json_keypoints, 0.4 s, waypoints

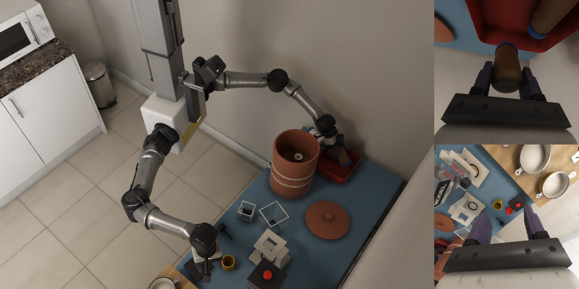R 511 -625 1118, 9 -11 -99, -77 -64 0, 58. L 783 277 864, 60 -14 -79, 23 97 0, 49. Base. Camera 816 -1030 2432, -31 54 -78, 89 45 -5
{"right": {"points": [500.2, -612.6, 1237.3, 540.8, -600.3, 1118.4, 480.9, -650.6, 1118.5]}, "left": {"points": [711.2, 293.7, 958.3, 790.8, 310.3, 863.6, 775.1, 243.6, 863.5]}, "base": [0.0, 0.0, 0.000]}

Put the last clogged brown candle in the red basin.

{"left": {"points": [710.7, 293.3, 938.9, 789.9, 307.9, 844.2, 775.0, 245.0, 844.2]}}
